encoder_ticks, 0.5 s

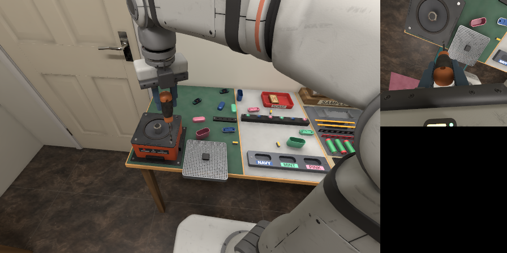R joints -44 -2 101 0 82 -165, 342 273 281, 0 0 -100, 48 -87 0, 31. Torso joints 352. Base. Head 8 48. Camera 2 161 579, 66 9 -74, 14 -99 0
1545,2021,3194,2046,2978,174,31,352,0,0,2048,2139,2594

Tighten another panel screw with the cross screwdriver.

1546,2030,3196,2046,2967,169,22,352,0,0,2048,2139,2594
